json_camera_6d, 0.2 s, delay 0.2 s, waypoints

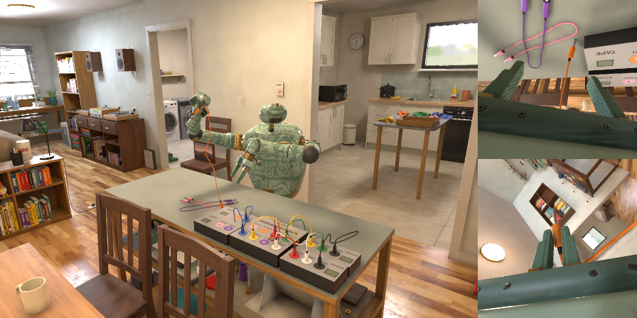R -202 -230 1565, -2 43 -90, 61 72 33, 13. L -19 102 1742, -52 85 7, 30 26 -92, 93. Base. Camera 758, -3 -96 -28
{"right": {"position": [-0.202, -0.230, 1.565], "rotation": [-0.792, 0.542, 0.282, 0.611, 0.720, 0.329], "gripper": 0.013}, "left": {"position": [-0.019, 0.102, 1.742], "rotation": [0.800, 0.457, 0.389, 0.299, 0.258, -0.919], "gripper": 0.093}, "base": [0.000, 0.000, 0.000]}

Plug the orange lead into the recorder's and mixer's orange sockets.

{"right": {"position": [-0.202, -0.229, 1.565], "rotation": [-0.791, 0.541, 0.286, 0.611, 0.716, 0.338], "gripper": 0.000}, "left": {"position": [-0.019, 0.103, 1.741], "rotation": [0.800, 0.457, 0.389, 0.299, 0.258, -0.919], "gripper": 0.093}, "base": [0.000, 0.000, 0.000]}
